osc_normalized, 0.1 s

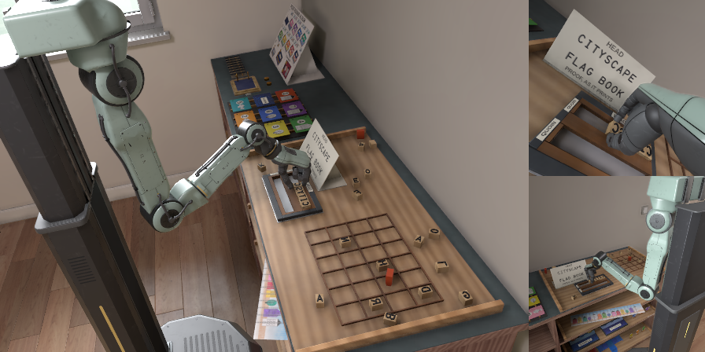R 511 167 884, 0 0 -100, 100 -2 0, 13, tips 19 35 148, 20 79 150, 9 54 76, -13 52 68. Base. Camera 280 -1024 1802, 9 81 -58, 98 -19 -12

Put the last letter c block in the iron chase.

[0.001, 0.001, 0.004, 0.000, 0.000, 0.000, 0.72, 0.000, -0.014, 0.000, -0.006, 0.019, 0.000, 0.000, 0.000, 0.000, 0.000, 0.000, 0.000, 0.000, 0.000, 0.000]
